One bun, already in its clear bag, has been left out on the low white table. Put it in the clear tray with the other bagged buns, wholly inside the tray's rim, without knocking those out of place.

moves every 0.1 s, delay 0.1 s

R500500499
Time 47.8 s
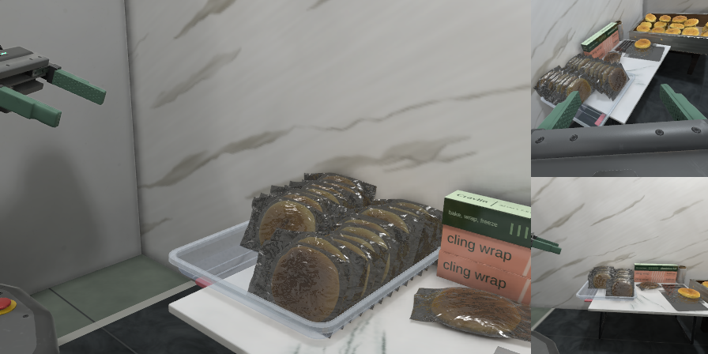C518 R443533426592537485482505402110e428436467

R502500499499501500500
R506501498498502499500
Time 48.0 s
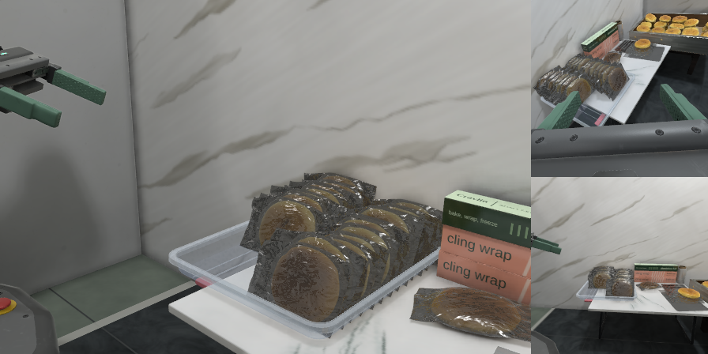C518 R444533425591537484481504402110e428436467

R513502497496504498500
R520504496494506498500
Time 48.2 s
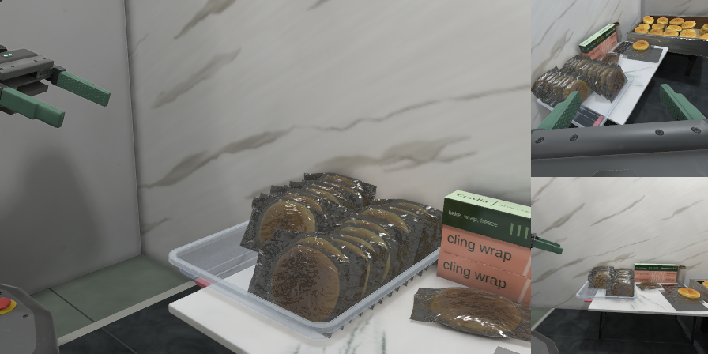C518 R447534425591535480478502402110e429436466

R527506495492509499500
R534508493490512499500
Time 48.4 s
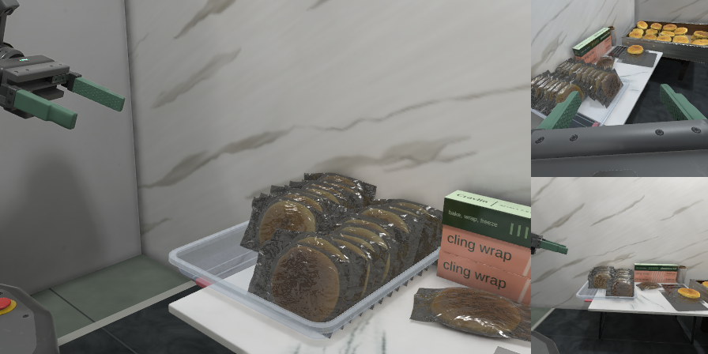C518 R453535424590533472472496404110e431434463

R537509493490514500500
R538509492491515502500
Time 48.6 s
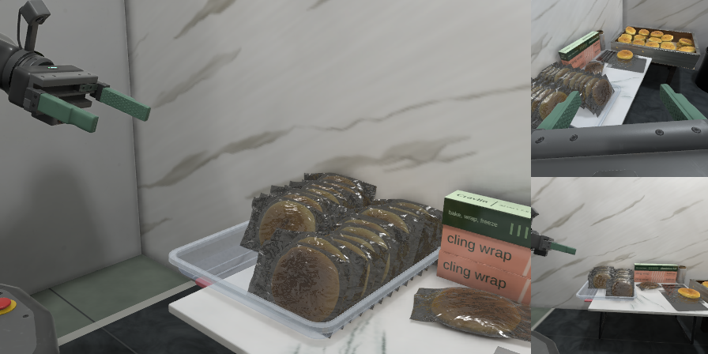C518 R461537422587530460462488408110e433434461

R539510493493515504500
R540511493495515506500
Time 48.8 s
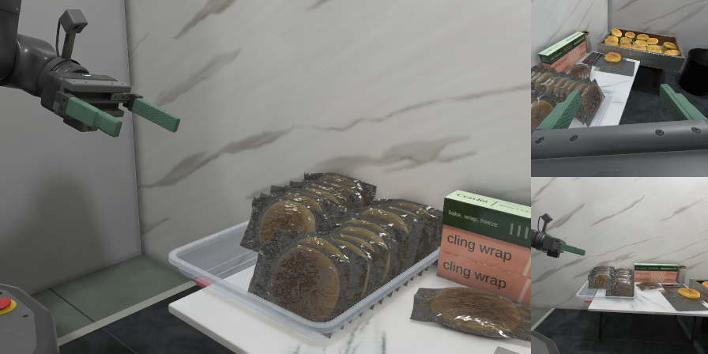C518 R468539421582530451454483413110e435433459

R541512494497515508500
R542512494499514509500
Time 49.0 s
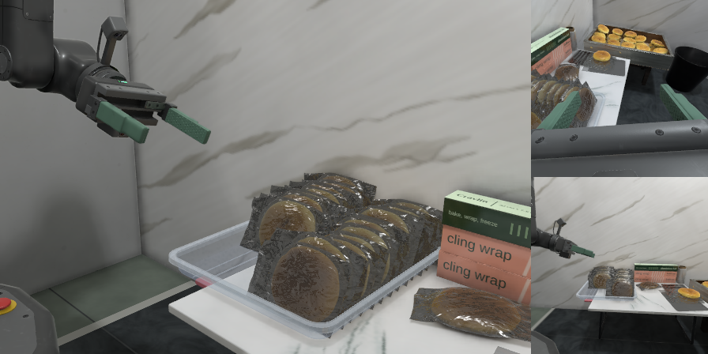C518 R479543419572533439443476421110e439433454

R543513494501513511500
R543514495503512512500
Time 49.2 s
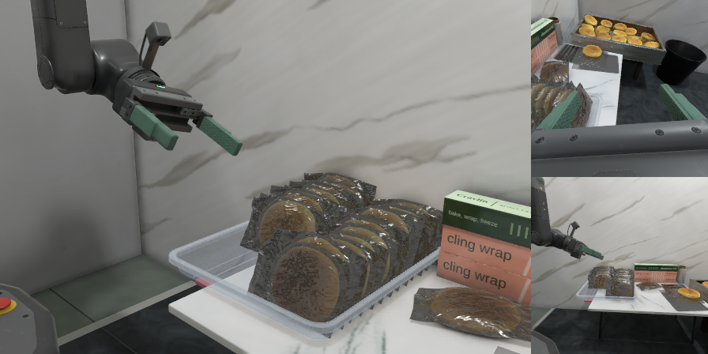C518 R489546418562539432437471427110e443433450

R544515496505510512500
R545515497507508513500
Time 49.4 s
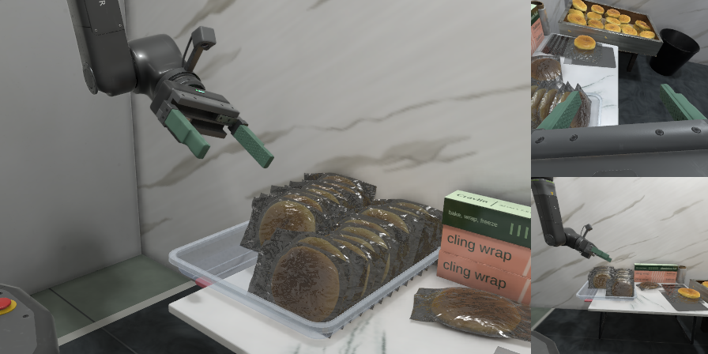C518 R499549417552546428434468432110e447435446

R546515497509505513500
R546515497511503512500
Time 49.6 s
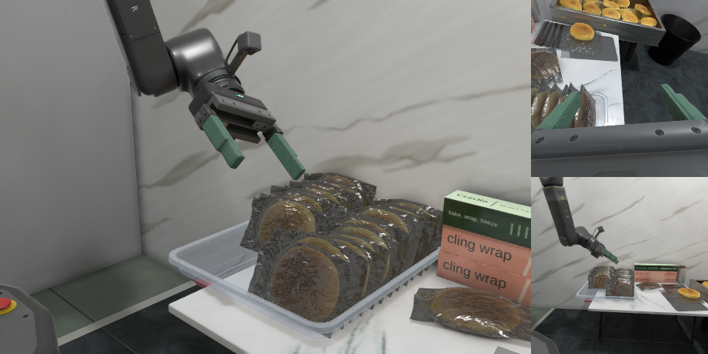C518 R506552416545554429434466433110e448436444

R547515498512501510500
R547515499513498509500
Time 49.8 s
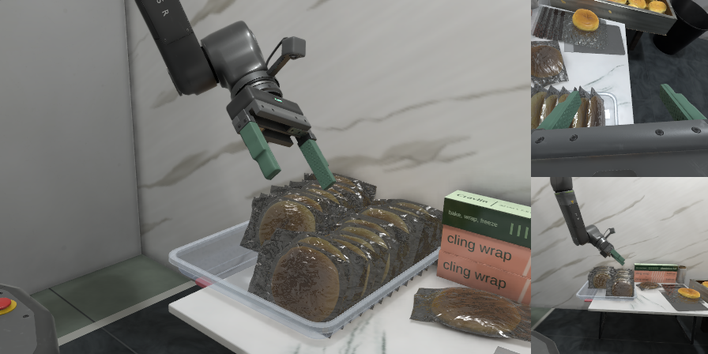C518 R517555416538564433436466431110e452438440

R547515500514495508500
R548514500514494506500
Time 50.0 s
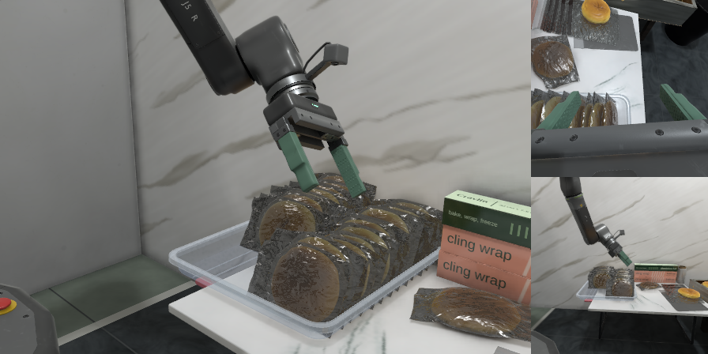C518 R530560416535575443441471425110e458443433

R548514500513492504500
R549514500513490503500
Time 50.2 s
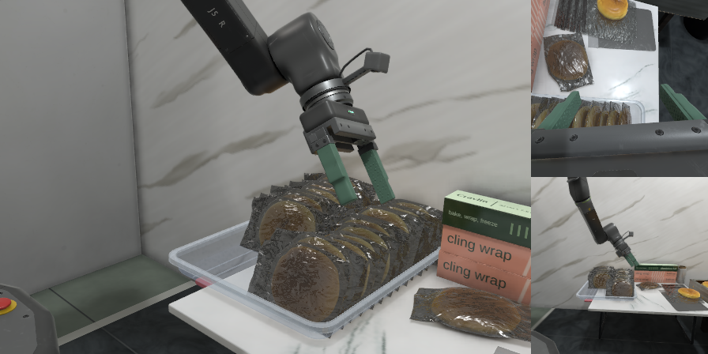C518 R541563415535581453446477419110e461447429

R549513500513488500500
R549512501512487498500
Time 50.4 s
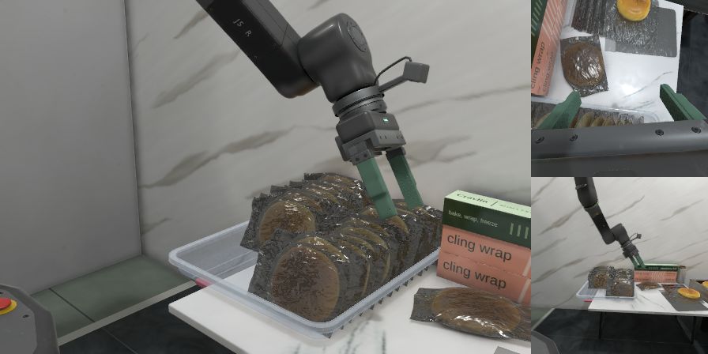C518 R550565415537585462451482415110e463450427

R545511501510488496500
R538509500508490495500
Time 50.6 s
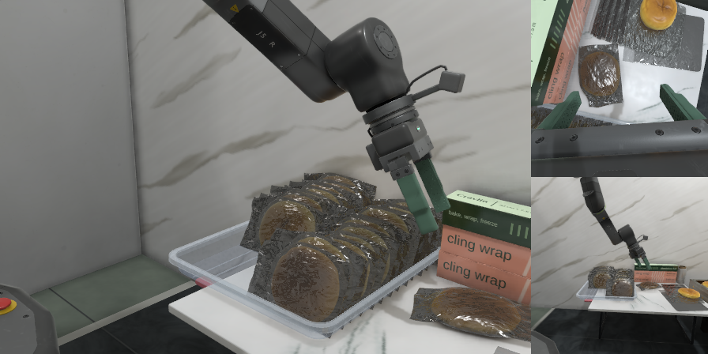C518 R563569416543587475461493408110e468459422

R527506500505492496500
R517504500503494497500
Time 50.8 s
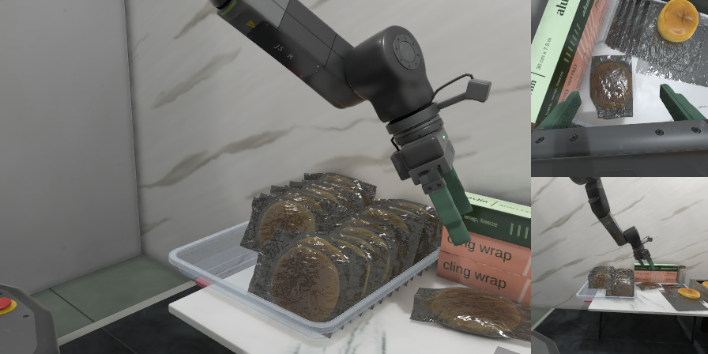C518 R568570415546587480465497406110e468462420

R509501500502497498500
hold
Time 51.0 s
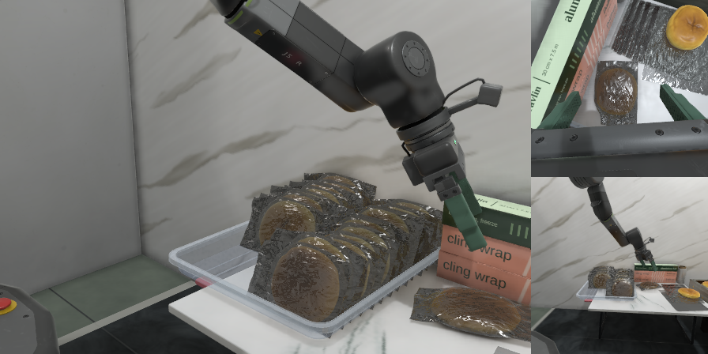C518 R572571415548586484469500405110e470466419

R499499500500500499500
hold
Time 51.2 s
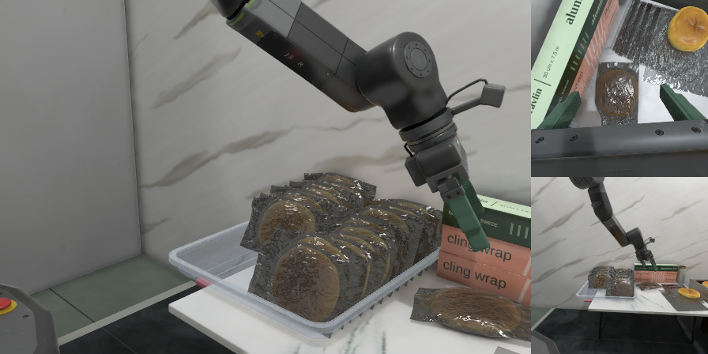C518 R572571415549586484469500405110e470466419

hold
hold
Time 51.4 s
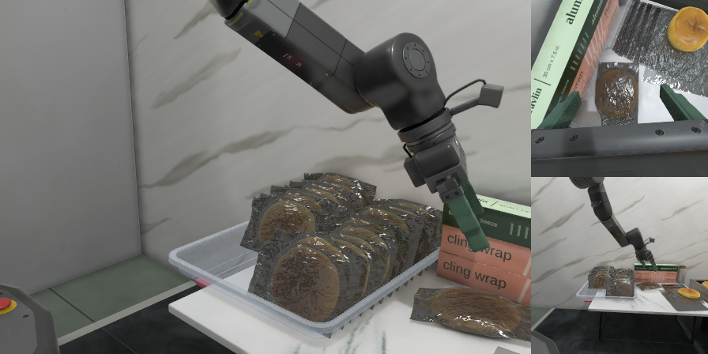C518 R572571415549586484469500405110e470466419

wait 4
R501503500500499500500
R503509501500498500500
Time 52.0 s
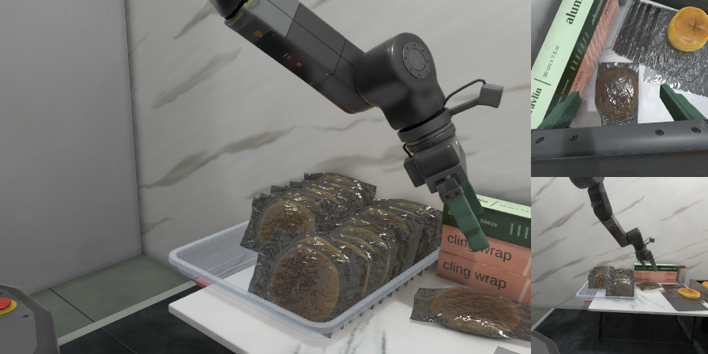C518 R572571415549586484469500405110e470466419

R506520502500497499500
R509529503500496499500
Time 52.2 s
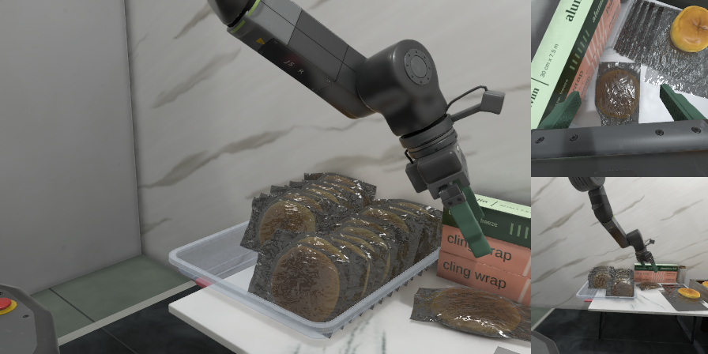C518 R573574416550586485471500404110e470468419

R508539503500496499500
R506543502500497499500
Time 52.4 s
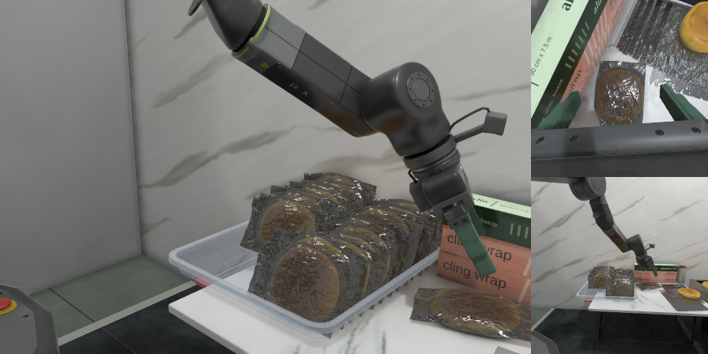C518 R575581416550585486474500403110e471476419

R502540501
R500531500
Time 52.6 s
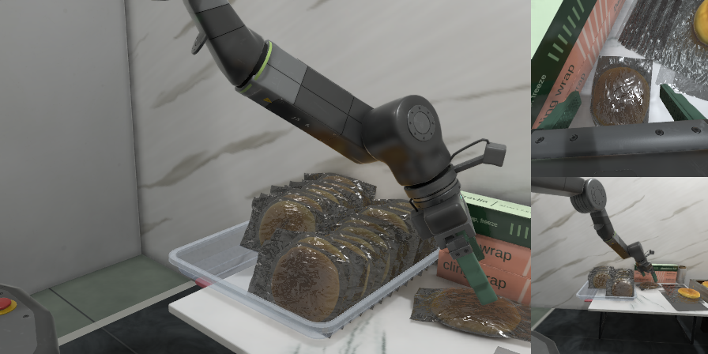C518 R576592417551585487476500403110e471487419

R499521500
R499513500
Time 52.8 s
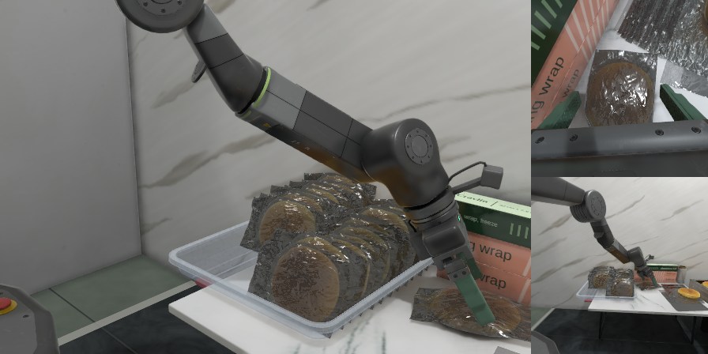C518 R576599417551585487476500403110e470499418

R500505500
R500501500
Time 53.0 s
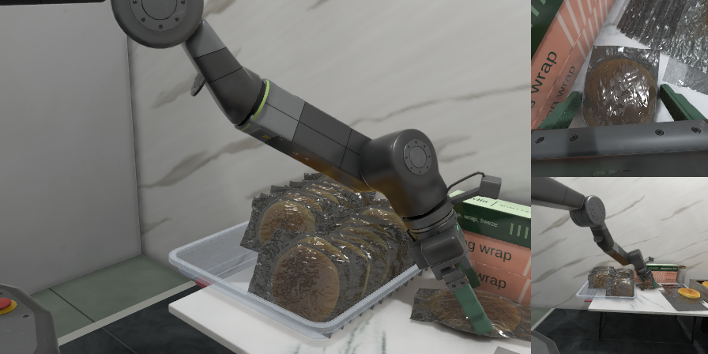C518 R576600417551585487476500403110e469501418

hold
hold
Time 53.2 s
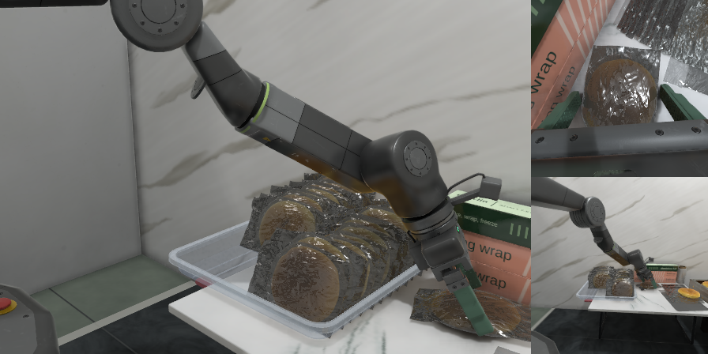C518 R576601417551585487476500403110e469501418

hold
R499500500
R500502500499500499500
R500504500
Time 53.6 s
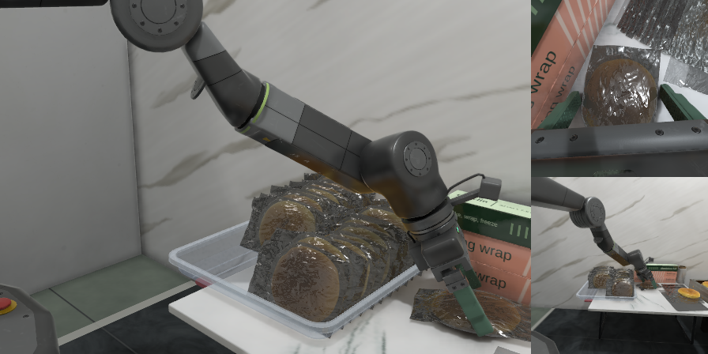C518 R576601417551585487476500403110e469502418

R499504499
R499503499
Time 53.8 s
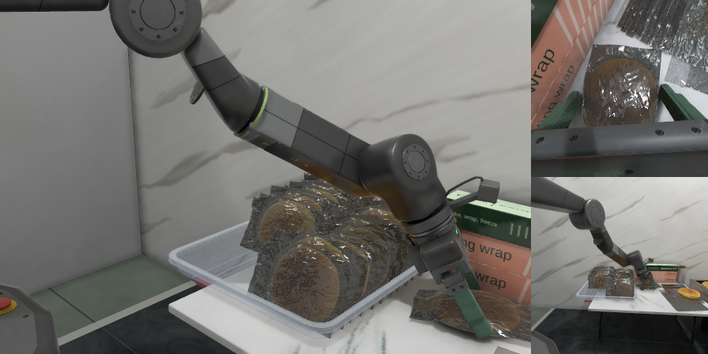C518 R576602417552585487476500403110e469503418

R499504499
R499505500
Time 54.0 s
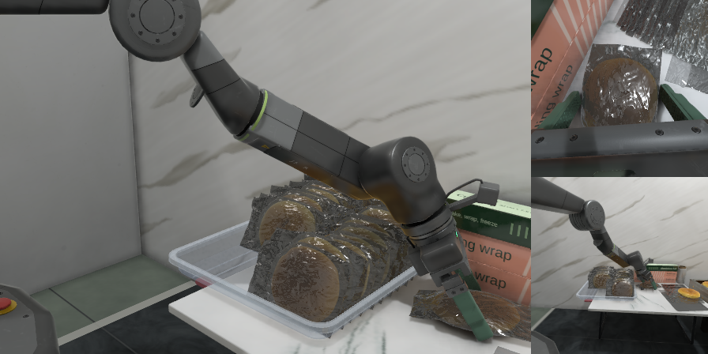C518 R576603417552584487476500403110e468504418

R499499500
hold
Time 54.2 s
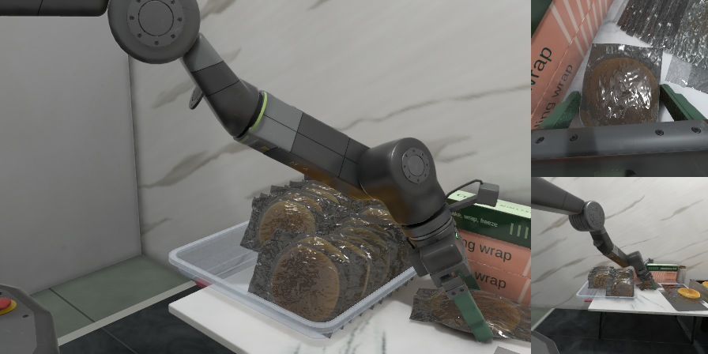C518 R576603417552584487476500403110e468505418

hold
hold
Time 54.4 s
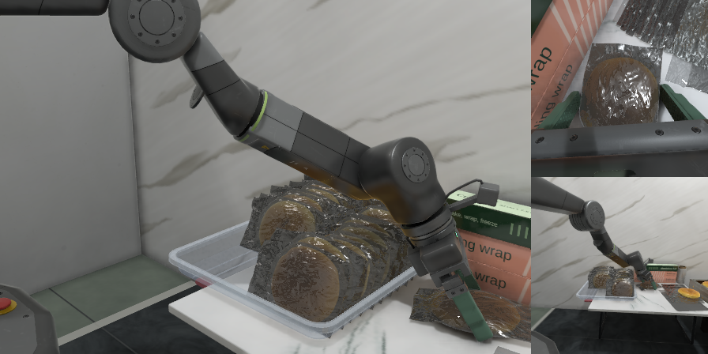C518 R576603417552585487476500403110e468504418

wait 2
R499498499
R500498499500500501490
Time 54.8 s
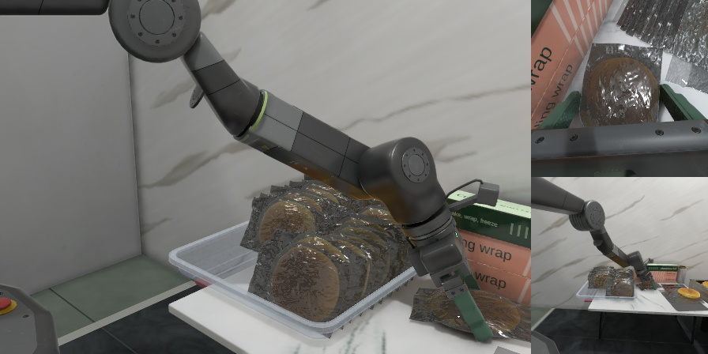C518 R576603417552585487476500403110e469504418

R500497500500500501460
R499498500500500500460
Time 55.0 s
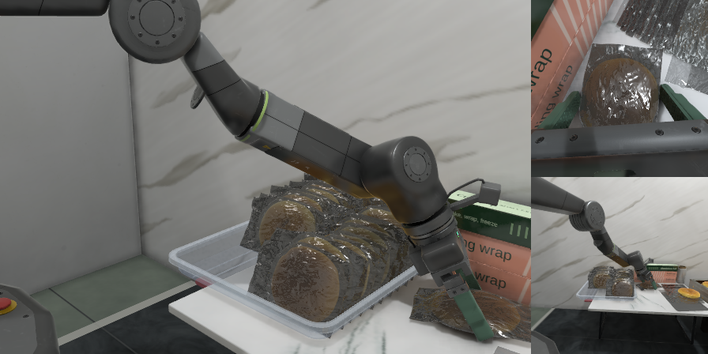C518 R577602417551585487476500403110e468505418

R499498500500500500490
R499499499500500500490
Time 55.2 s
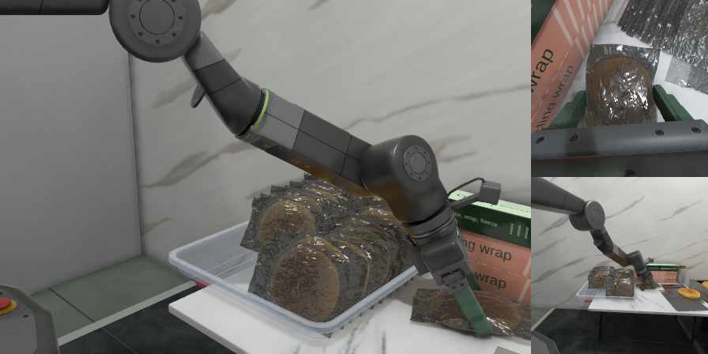C518 R576602417551585487476500403080e468504418

R499499500500500500490
hold
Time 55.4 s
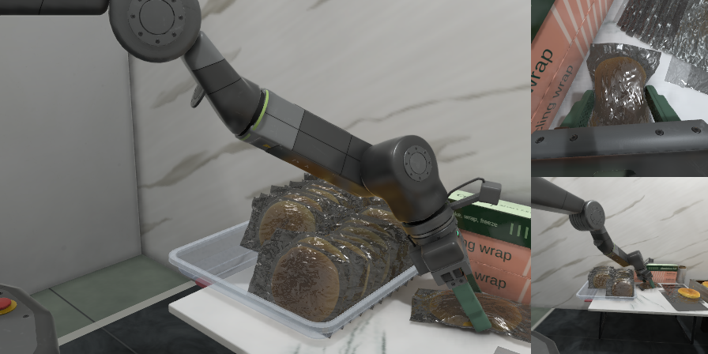C518 R576602417551585487476500403072e468504418

hold
hold
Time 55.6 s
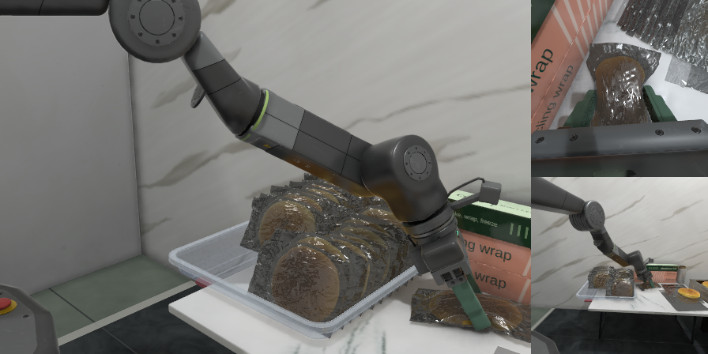C518 R576602417551585487476500403061e468504418

hold
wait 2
R499495499
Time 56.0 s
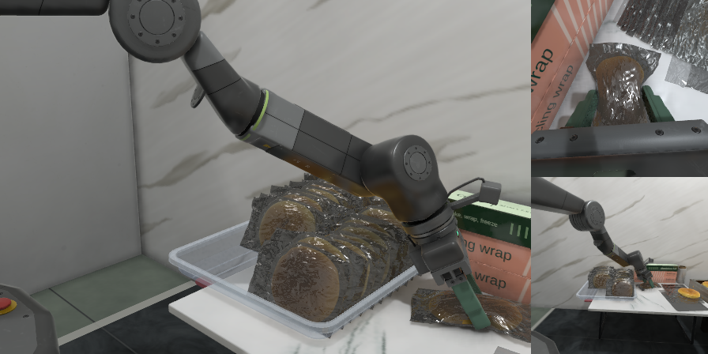C518 R576602417551585487476500403061e468504418

R498491498500500499500
R497483497
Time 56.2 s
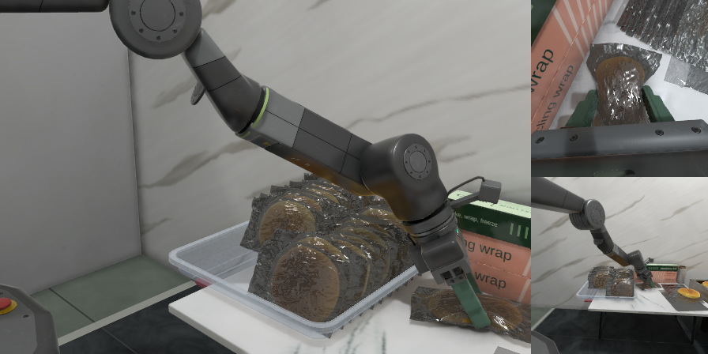C518 R576601417551585487476500403061e469501418

R495477496
R495473495
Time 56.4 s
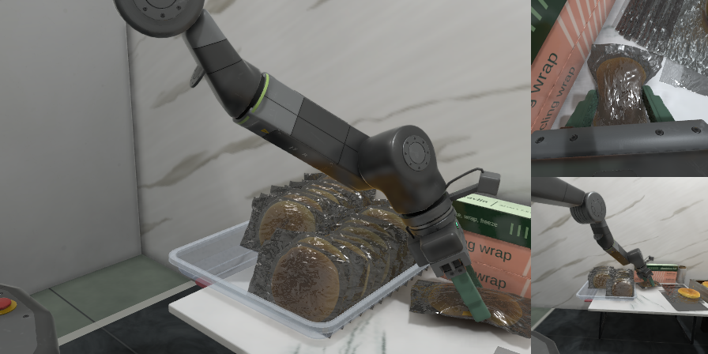C518 R576597416552585487476500403061e470497418

R495476496
R497482497
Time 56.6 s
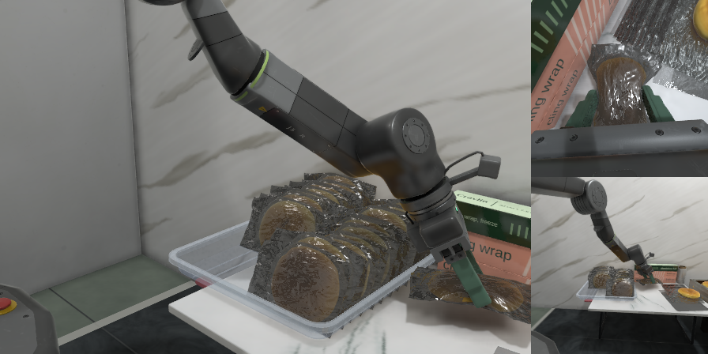C518 R575592415552585487476500403061e471489418

R498489498
R498494499
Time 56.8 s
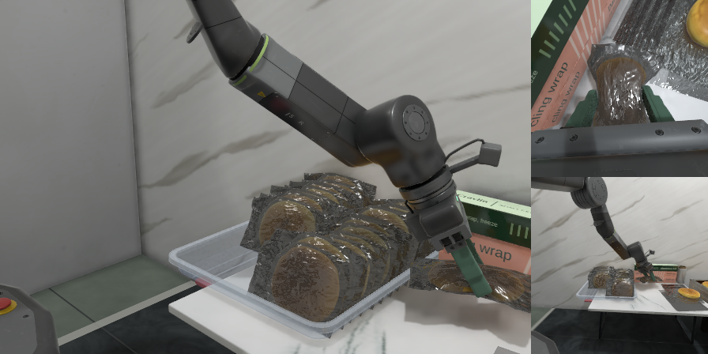C518 R574588414552585487476500403061e471483418

hold
hold
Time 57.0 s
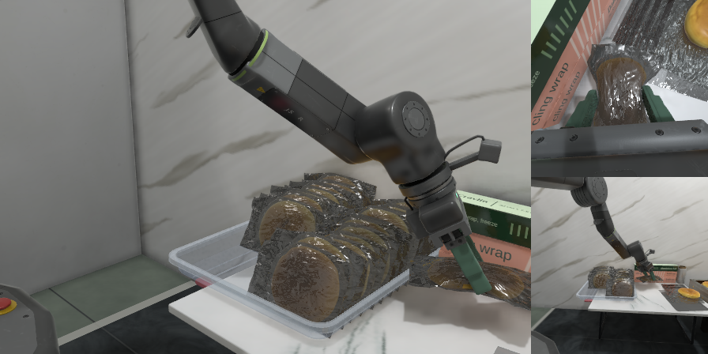C518 R574587414552585487476500403061e471482417

hold
R500495500
R500489500501500500500
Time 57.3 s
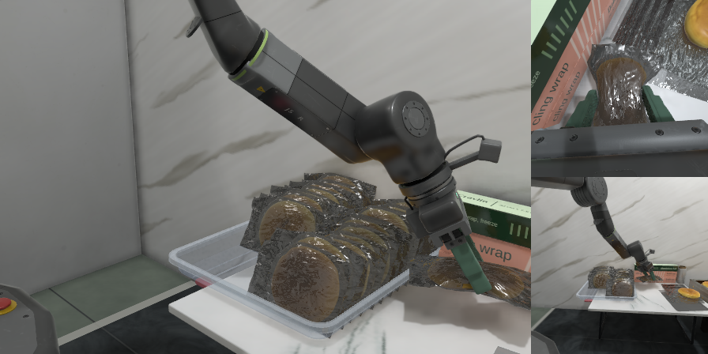C518 R574587414551585487476500403061e471481417

R499479500
R495471501
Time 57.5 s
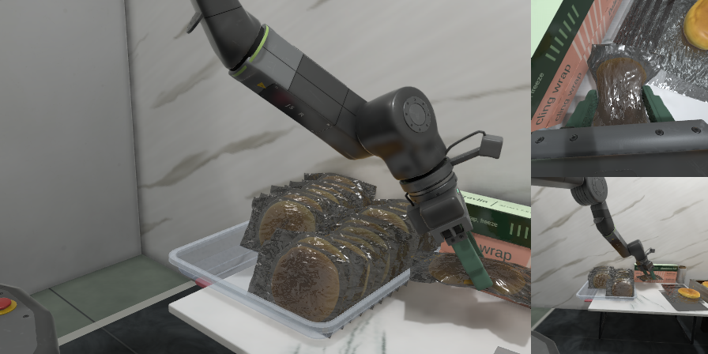C518 R574585414552585487476500403061e471480417

R485465506500502501500
R473467511500504501500
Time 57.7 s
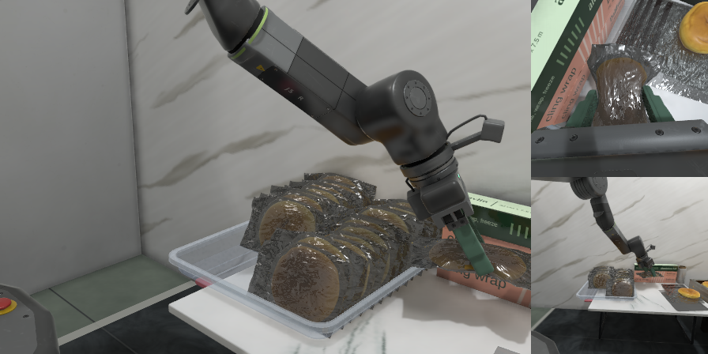C518 R572578415551585487475501403061e470468418

R462478516501505501500
R454490518501506501500
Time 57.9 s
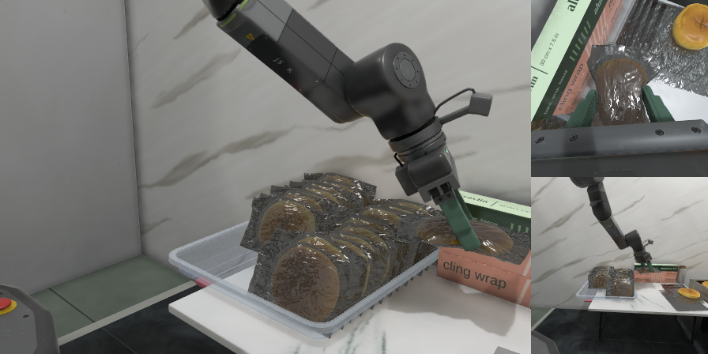C518 R568572417551585486473500404061e469462419

R452497520501506501500
R451499520502507502500
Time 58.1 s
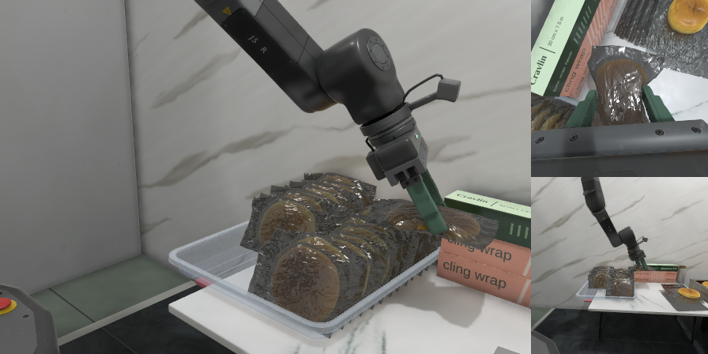C518 R555569422549586484468501405061e465450424

R451500520502507502500
R451500519501506501500
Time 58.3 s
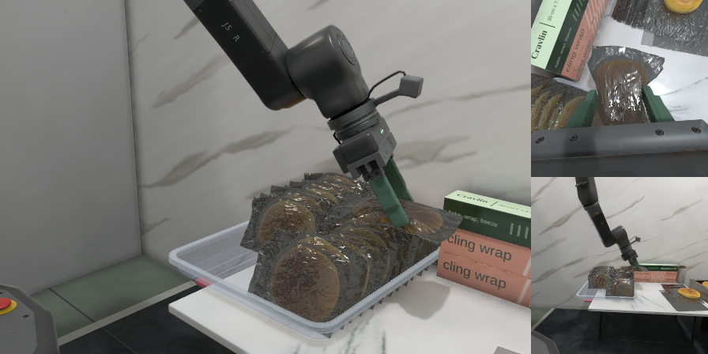C518 R547570426548586483464502407061e463448425

R451500519501506501500
R451500520502507502500
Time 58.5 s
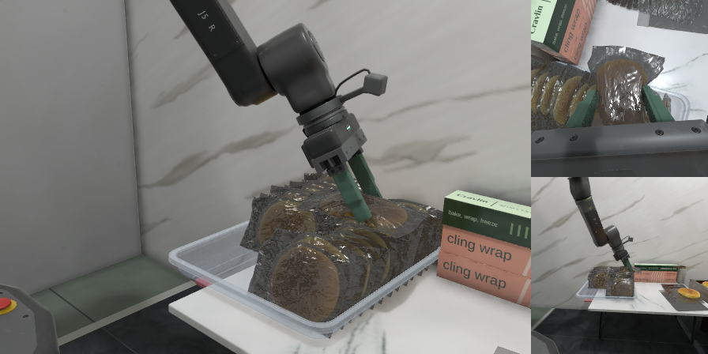C518 R534570432546587481459502409061e458441430

R451500519502507502500
R451500519501507501500
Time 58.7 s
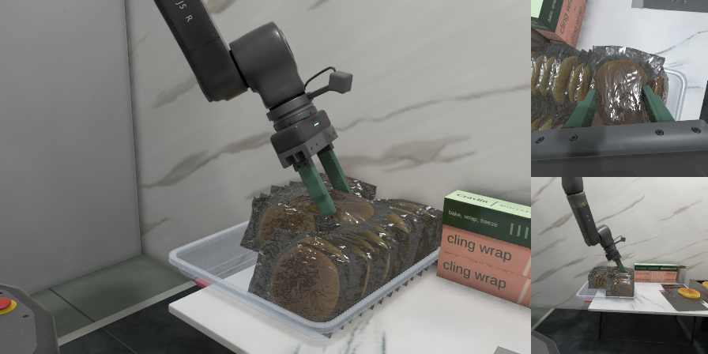C518 R523570436544588480454503411061e455438435

R452500519501507501500
R453503519502506502500
